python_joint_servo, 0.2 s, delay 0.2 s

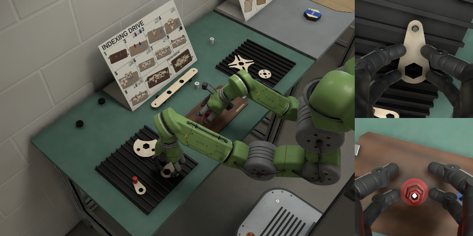R joints -42 14 8 104 124 123 -112, 505 102 44, 49 12 -87, 27 -96 2, 34, tips 18 -25 146, 18 25 147, -18 27 144, -18 -26 144. L joints 26 -18 75 56 60 -148 46, 446 374 28, 0 1 -100, -98 -21 -1, 16, tips 19 15 146, 18 -17 146, -18 -24 146, -18 24 146. Torso joints 693. Base. Camera -13 846 1114, 42 -47 -78, -75 -66 0
right.servo_j([-0.727, 0.240, 0.147, 1.818, 2.162, 2.141, -1.962])
right.gripper.move(0.034)
right.move_thumb(0.018, -0.025, 0.146)
right.move_index(0.018, 0.025, 0.147)
right.move_middle(-0.018, 0.027, 0.144)
right.move_ring(-0.018, -0.026, 0.144)
left.servo_j([0.448, -0.316, 1.309, 0.982, 1.046, -2.583, 0.809])
left.gripper.move(0.016)
left.move_thumb(0.019, 0.015, 0.146)
left.move_index(0.018, -0.017, 0.146)
left.move_middle(-0.018, -0.024, 0.146)
left.move_ring(-0.018, 0.024, 0.146)
torso.move(0.693)
base.move(0.000, 0.000, 0.000)

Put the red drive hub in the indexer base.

right.servo_j([-0.727, 0.245, 0.162, 1.819, 2.143, 2.172, -1.985])
right.gripper.move(0.037)
right.move_thumb(0.018, -0.028, 0.146)
right.move_index(0.018, 0.028, 0.147)
right.move_middle(-0.018, 0.029, 0.146)
right.move_ring(-0.018, -0.029, 0.147)
left.servo_j([0.450, -0.319, 1.330, 0.962, 1.060, -2.596, 0.820])
left.gripper.move(0.001)
left.move_thumb(0.019, -0.003, 0.137)
left.move_index(0.018, 0.011, 0.132)
left.move_middle(-0.018, 0.006, 0.133)
left.move_ring(-0.018, -0.006, 0.133)
